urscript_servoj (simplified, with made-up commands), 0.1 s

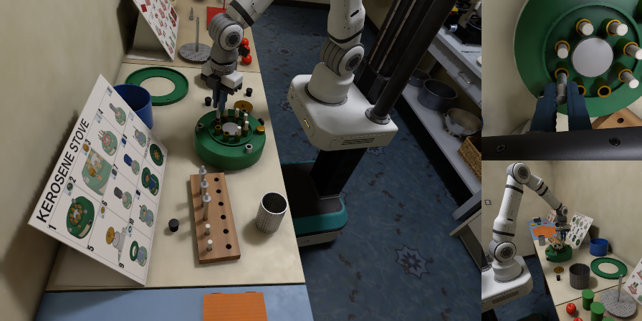R joints -16 20 115 0 45 -26, 501 129 152, 0 0 -100, -67 74 0, 10. Torso joints 474. Base. Camera 683 846 722, -25 -63 -73, -96 23 13
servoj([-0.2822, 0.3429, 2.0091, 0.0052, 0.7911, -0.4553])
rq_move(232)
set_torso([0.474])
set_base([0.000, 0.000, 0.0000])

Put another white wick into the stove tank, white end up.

servoj([-0.2823, 0.3555, 2.0173, 0.0054, 0.7693, -0.4554])
rq_move(255)
